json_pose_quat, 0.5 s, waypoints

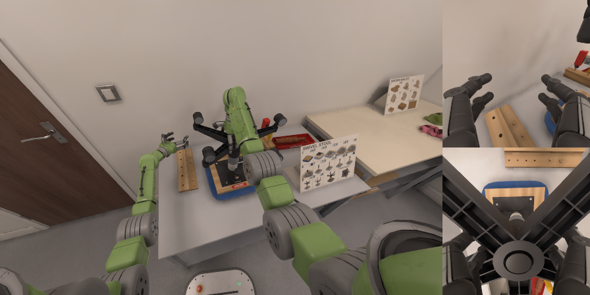R 672 -106 1014, 2 4 -100, 98 18 2, 118, tips 17 -64 145, 18 70 144, -18 46 146, -18 -40 146. L 796 178 959, 89 -42 -21, -43 -90 0, 83, tips 19 50 147, 18 -49 147, -18 -49 146, -18 49 147. Base. Camera 116 -7 1551, 70 -7 -71, -10 -100 0
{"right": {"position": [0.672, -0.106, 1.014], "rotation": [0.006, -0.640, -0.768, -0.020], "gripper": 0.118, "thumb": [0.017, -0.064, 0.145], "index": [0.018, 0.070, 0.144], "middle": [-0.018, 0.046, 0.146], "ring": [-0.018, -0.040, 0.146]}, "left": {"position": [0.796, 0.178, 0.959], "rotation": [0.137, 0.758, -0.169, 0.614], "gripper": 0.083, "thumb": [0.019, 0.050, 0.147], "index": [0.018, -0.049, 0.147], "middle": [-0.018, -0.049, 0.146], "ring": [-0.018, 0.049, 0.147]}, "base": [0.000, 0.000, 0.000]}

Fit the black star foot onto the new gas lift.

{"right": {"position": [0.672, -0.106, 1.010], "rotation": [0.001, -0.639, -0.769, -0.012], "gripper": 0.126, "thumb": [0.016, -0.068, 0.144], "index": [0.018, 0.074, 0.144], "middle": [-0.018, 0.049, 0.146], "ring": [-0.018, -0.043, 0.146]}, "left": {"gripper": 0.085, "index": [0.018, -0.050, 0.147], "ring": [-0.018, 0.050, 0.147]}}
